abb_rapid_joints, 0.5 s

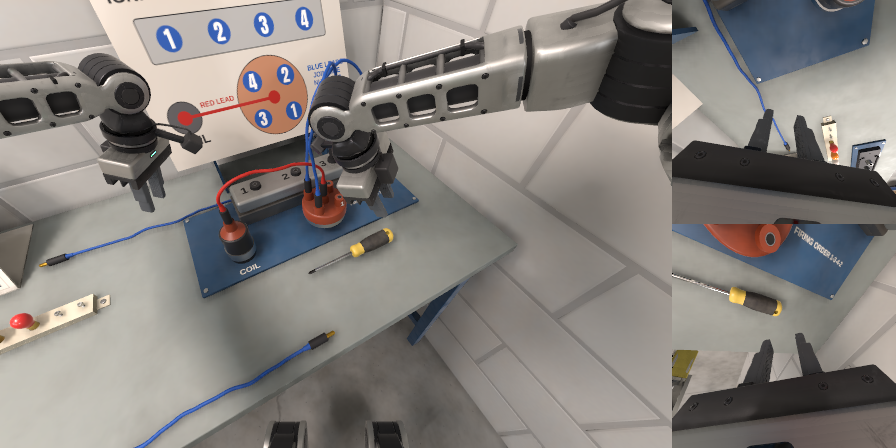R joints 100 9 -114 86 89 -92 10, 465 -89 939, 10 -42 -90, 89 -36 27, 32. L joints 94 52 -104 88 84 -90 -57, 477 347 935, -6 25 -97, -100 5 8, 30. Torso joints 426. Base. Head 0 50. Camera 117 0 1294, 64 0 -77, 0 -100 0
T_ROB_R: MoveAbsJ [100.4,9.5,-113.7,86.5,89.2,-91.6,9.9], vmax, fine, tool0;
T_ROB_R: g_MoveTo 32.3;
T_ROB_L: MoveAbsJ [94.4,51.9,-104.4,88.2,83.7,-90.4,-56.9], vmax, fine, tool0;
T_ROB_L: g_MoveTo 30.2;
Set_torso [426.2];
Set_base [0.0,0.0,0.0];
Set_head [0.0,50.4];

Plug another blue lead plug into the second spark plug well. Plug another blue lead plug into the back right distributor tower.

T_ROB_R: MoveAbsJ [100.6,9.7,-113.7,87.0,89.1,-91.6,10.2], vmax, fine, tool0;
T_ROB_R: g_MoveTo 32.8;
T_ROB_L: MoveAbsJ [94.5,52.1,-104.4,88.5,83.7,-90.4,-56.8], vmax, fine, tool0;
Set_base [-15.6,-0.5,2.6];
Set_head [0.0,50.2];
